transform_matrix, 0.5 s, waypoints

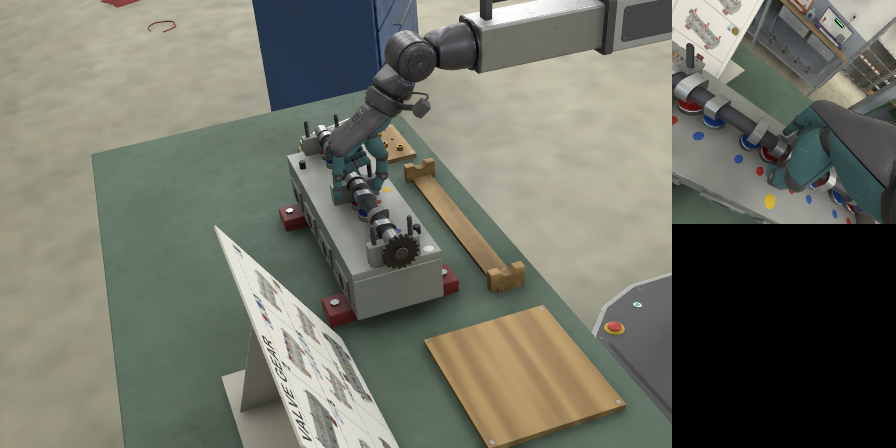R 842 23 124, 2 5 -100, 100 -4 1, 25, tips 15 16 122, 16 84 123, 6 29 75, -8 29 71, -18 31 64. Base. Camera 1157 1192 850, -19 -82 -55, -95 29 -12
matrix: 0.038 0.999 0.016 0.842 0.998 -0.039 0.047 0.023 0.047 0.014 -0.999 0.124; gripper: 0.025; thumb: 0.015 0.016 0.122; index: 0.016 0.084 0.123; middle: 0.006 0.029 0.075; ring: -0.008 0.029 0.071; little: -0.018 0.031 0.064
base: 0.000 0.000 0.000

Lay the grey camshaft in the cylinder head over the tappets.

matrix: 0.040 0.999 0.003 0.846 0.998 -0.040 0.051 0.020 0.051 0.001 -0.999 0.137; gripper: 0.034; thumb: 0.015 0.013 0.121; index: 0.015 0.082 0.123; middle: 0.006 0.043 0.096; ring: -0.009 0.032 0.078; little: -0.018 0.032 0.068
